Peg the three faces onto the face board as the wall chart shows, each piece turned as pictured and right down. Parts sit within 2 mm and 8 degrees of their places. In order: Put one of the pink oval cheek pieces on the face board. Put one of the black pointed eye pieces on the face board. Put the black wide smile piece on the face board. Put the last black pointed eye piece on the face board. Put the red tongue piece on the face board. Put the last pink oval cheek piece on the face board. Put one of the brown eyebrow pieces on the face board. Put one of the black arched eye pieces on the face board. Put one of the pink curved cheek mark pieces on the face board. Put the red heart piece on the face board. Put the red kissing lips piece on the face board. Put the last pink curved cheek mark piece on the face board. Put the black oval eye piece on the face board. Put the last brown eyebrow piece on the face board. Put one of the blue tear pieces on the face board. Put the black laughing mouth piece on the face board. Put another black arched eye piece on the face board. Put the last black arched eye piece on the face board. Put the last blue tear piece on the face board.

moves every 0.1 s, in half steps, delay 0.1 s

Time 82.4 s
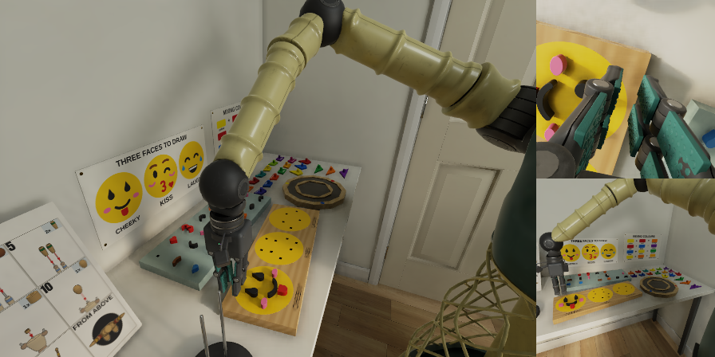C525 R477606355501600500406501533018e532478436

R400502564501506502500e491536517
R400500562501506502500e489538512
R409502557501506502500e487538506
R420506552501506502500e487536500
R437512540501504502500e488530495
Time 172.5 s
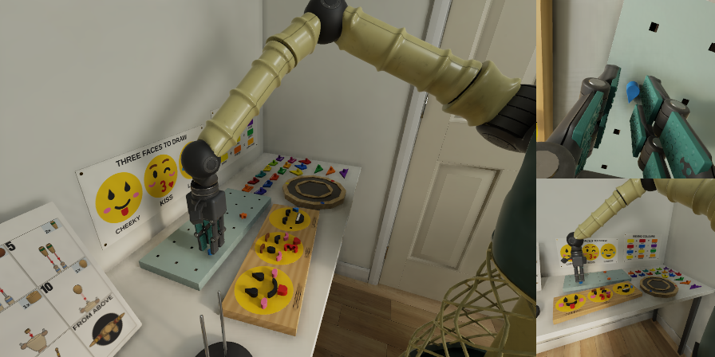C525 R460609386501600501408501540023e535476443

hold
hold
R501498502
hold
R500506500
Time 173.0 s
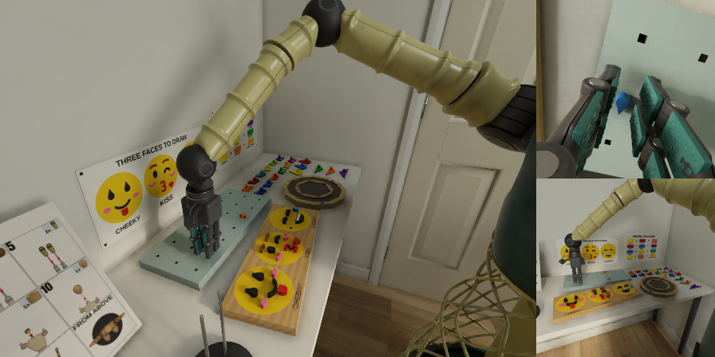C525 R459609385500600501408500540023e534477442

R502518499500502500500
R502522499
R500514500
R500504500500500500485
R500500500
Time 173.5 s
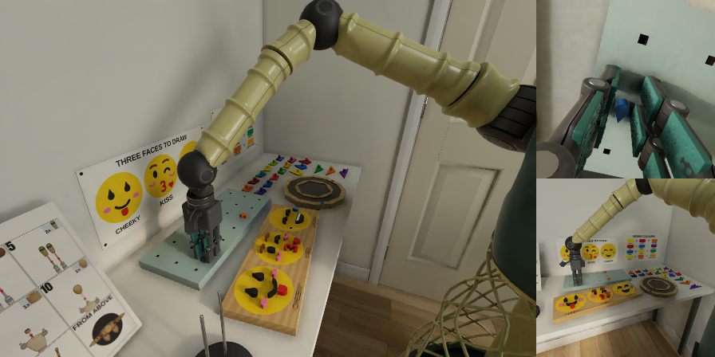C525 R459613385500600500409500541021e533479441

hold
hold
R502492499
R502480499
R505470503501492502500
R514466506500480500500e516486526
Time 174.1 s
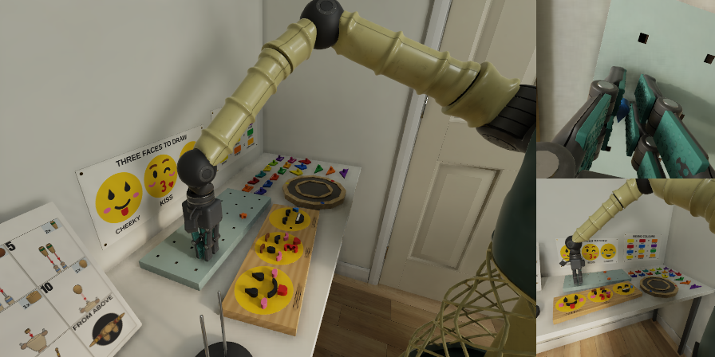C525 R459611385500600500409500541013e534478442

R536470516500462500500e525488547
R562474531500442500500e540484569
R587482545500428500500e551484585
R604490552499424498500e558488593
R613498555501424498500e561496596
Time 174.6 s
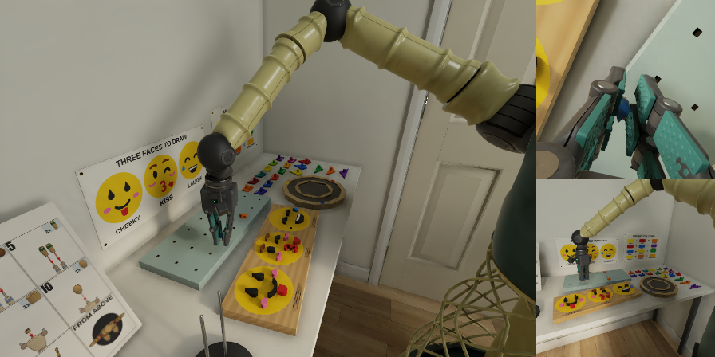C525 R475604393499600500400499493013e546472461

R615500555501424498500e565500597
R614500557501424498500e571506595
R614500557501424498500e575512594
R608502551501424498500
R596506546501424498500
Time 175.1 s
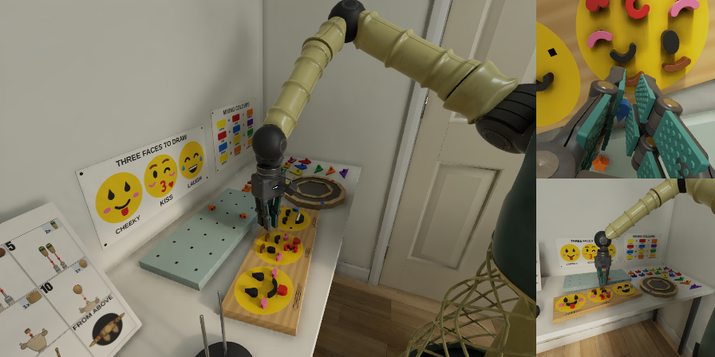C525 R505604408499600500429499429013e566474487

R572510537501432498500e552524560
R547514523501448498500
R527520513502466499500
R514524506
R507520502
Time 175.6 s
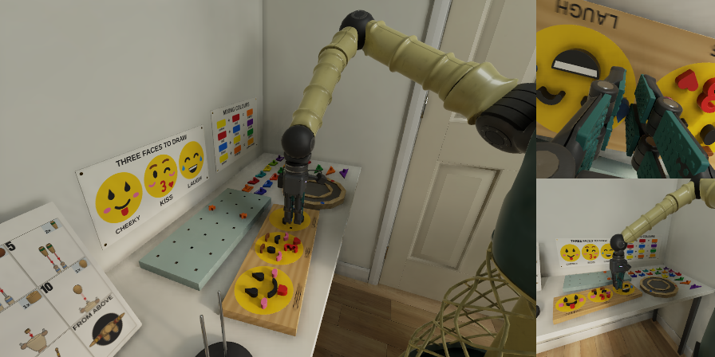C525 R520607415500600500471500404013e573478495

hold
hold
hold
R499500498
R500504500
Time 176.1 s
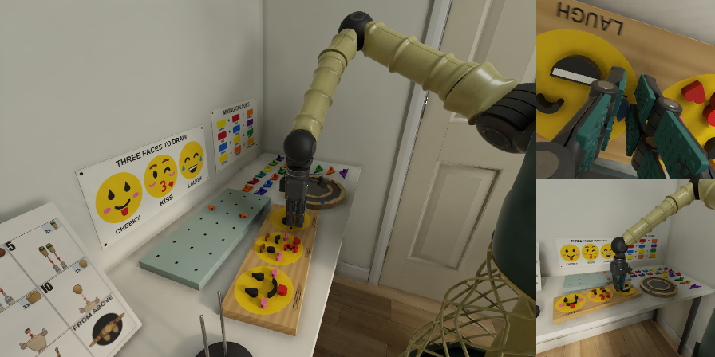C525 R520609415500600500470500404013e573479495

R498506501498500501500
R500506500
R500506500
R500508500
R500510500
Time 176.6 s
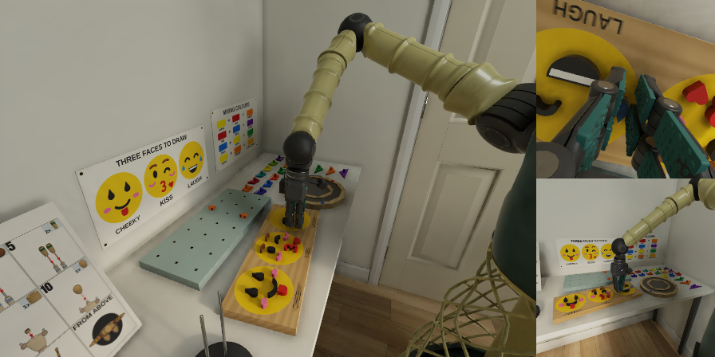C525 R520611415500600499470499404013e573480495

R500510500
R500508500
R500506500
R500504500
R500502500
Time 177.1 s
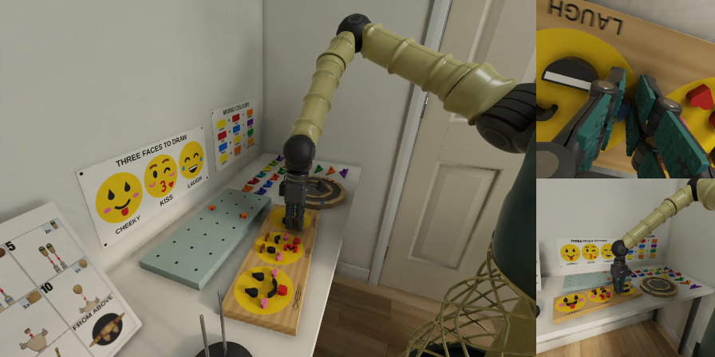C525 R520613415500600499471499404013e571480495

hold
hold
R500500500
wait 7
R500500500500500500510
R500500500500500500506
hold
hold
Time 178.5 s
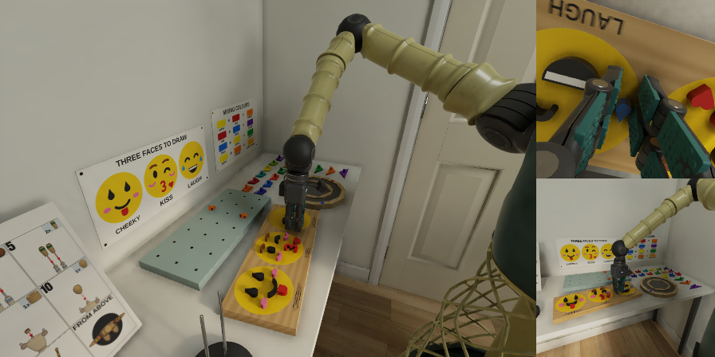C525 R520613415500600499471499404019e571480495

R501496498
R501484498
R502470499500500500503
R504456501
R511442501502500499515e534482517
